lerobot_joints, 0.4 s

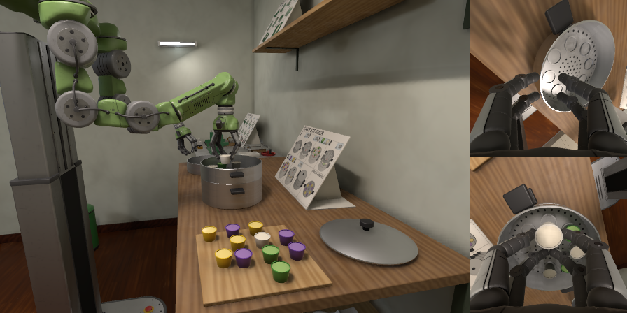R joints -17 -4 73 46 116 153 -23, 513 -67 1036, 0 0 -100, -91 42 0, 35, tips 19 -25 146, 18 26 147, -18 8 147, -18 -8 147. L joints 60 -3 49 58 158 131 -133, 390 528 943, 35 -22 -91, 77 -48 42, 29, tips 18 23 146, 18 -23 146, -18 -23 146, -18 23 147. Torso joints 803. Base. Camera 364 -1035 1242, 18 96 -21, 98 -19 -2
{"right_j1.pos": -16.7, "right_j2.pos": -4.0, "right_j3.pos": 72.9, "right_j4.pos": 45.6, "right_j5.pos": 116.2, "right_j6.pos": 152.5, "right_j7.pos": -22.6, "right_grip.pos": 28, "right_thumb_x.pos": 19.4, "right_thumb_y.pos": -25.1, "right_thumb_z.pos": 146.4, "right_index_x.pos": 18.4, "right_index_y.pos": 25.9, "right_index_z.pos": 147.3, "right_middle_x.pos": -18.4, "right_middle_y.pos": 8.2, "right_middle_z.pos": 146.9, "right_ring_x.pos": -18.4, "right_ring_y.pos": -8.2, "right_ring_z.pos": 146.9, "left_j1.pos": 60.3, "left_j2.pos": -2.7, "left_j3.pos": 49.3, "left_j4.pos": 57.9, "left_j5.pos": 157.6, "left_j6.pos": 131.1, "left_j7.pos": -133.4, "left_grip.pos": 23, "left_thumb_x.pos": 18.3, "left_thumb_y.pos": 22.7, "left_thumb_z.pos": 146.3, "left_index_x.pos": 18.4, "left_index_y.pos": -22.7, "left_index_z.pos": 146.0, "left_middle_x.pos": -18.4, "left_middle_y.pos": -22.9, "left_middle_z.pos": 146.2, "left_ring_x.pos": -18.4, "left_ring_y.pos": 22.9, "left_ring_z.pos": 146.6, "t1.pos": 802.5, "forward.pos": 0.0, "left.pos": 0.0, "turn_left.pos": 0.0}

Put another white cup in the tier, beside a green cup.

{"right_j1.pos": -16.6, "right_j2.pos": -3.0, "right_j3.pos": 64.7, "right_j4.pos": 50.6, "right_j5.pos": 120.8, "right_j6.pos": 146.9, "right_j7.pos": -18.0, "right_grip.pos": 16, "right_thumb_x.pos": 19.3, "right_thumb_y.pos": -17.5, "right_thumb_z.pos": 144.1, "right_index_x.pos": 18.4, "right_index_y.pos": 14.4, "right_index_z.pos": 144.4, "right_middle_x.pos": -18.4, "right_middle_y.pos": 8.0, "right_middle_z.pos": 146.8, "right_ring_x.pos": -18.4, "right_ring_y.pos": -8.0, "right_ring_z.pos": 146.8, "left_j1.pos": 60.3, "left_j2.pos": -2.7, "left_j3.pos": 49.4, "left_j4.pos": 57.9, "left_j5.pos": 157.6, "left_j6.pos": 131.1, "left_j7.pos": -133.4, "left_grip.pos": 23, "left_thumb_x.pos": 18.3, "left_thumb_y.pos": 22.6, "left_thumb_z.pos": 146.3, "left_index_x.pos": 18.4, "left_index_y.pos": -22.1, "left_index_z.pos": 146.0, "left_middle_x.pos": -18.4, "left_middle_y.pos": -23.2, "left_middle_z.pos": 146.2, "left_ring_x.pos": -18.4, "left_ring_y.pos": 23.1, "left_ring_z.pos": 145.9, "t1.pos": 802.5, "forward.pos": 0.2, "left.pos": -0.1, "turn_left.pos": 0.0}
